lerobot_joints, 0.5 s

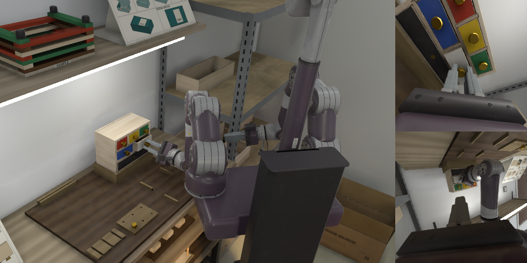R joints 4 24 49 98 -80 -74 9, 421 0 211, 26 93 -26, -96 28 1, 0. L joints -6 57 39 92 49 -95 -119, 510 314 138, 73 69 0, 40 -41 82, 19. Torso joints 772. Base. Camera -866 490 1042, 83 -23 -51, -22 -97 8
{"right_j1.pos": 3.6, "right_j2.pos": 24.4, "right_j3.pos": 48.8, "right_j4.pos": 98.5, "right_j5.pos": -80.0, "right_j6.pos": -73.6, "right_j7.pos": 9.1, "right_grip.pos": 0, "left_j1.pos": -5.7, "left_j2.pos": 56.9, "left_j3.pos": 38.5, "left_j4.pos": 91.9, "left_j5.pos": 49.3, "left_j6.pos": -94.7, "left_j7.pos": -119.4, "left_grip.pos": 20, "t1.pos": 771.8, "forward.pos": 0.0, "left.pos": 0.0, "turn_left.pos": 0.0}

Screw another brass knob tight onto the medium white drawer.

{"right_j1.pos": 3.6, "right_j2.pos": 24.4, "right_j3.pos": 48.8, "right_j4.pos": 98.5, "right_j5.pos": -80.0, "right_j6.pos": -73.6, "right_j7.pos": 9.1, "right_grip.pos": 0, "left_j1.pos": -5.8, "left_j2.pos": 59.3, "left_j3.pos": 34.4, "left_j4.pos": 94.6, "left_j5.pos": 49.7, "left_j6.pos": -95.4, "left_j7.pos": -153.5, "left_grip.pos": 17, "t1.pos": 771.7, "forward.pos": 0.0, "left.pos": 0.0, "turn_left.pos": 0.0}
